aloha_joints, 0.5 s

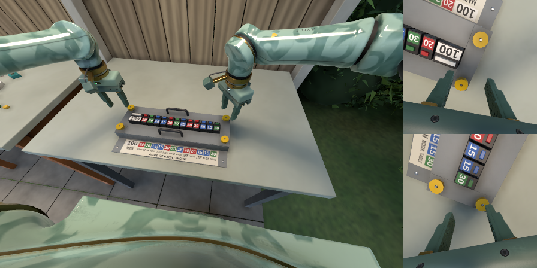R joints 110 14 -108 89 -104 91 -82, 490 -36 131, 0 0 -100, 81 59 0, 50. L joints 109 66 -107 100 125 -100 73, 472 388 124, -1 0 -100, -17 99 0, 51. Torso joints 326. Base. Head 9 56. Camera 141 11 490, 55 9 -83, 15 -99 0
[1.896, 1.156, -1.863, 1.739, 2.174, -1.754, 1.276, 0.46, 1.914, 0.251, -1.878, 1.549, -1.824, 1.581, -1.427, 0.46, 0.326, 0.000, 0.000, 0.000, 0.155, 0.983]

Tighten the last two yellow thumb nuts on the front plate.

[1.981, 1.077, -2.002, 1.638, 2.199, -1.664, 2.113, 0.46, 1.924, 0.201, -1.931, 1.406, -1.752, 1.546, -2.344, 0.46, 0.328, 0.000, 0.000, 0.000, 0.152, 0.982]
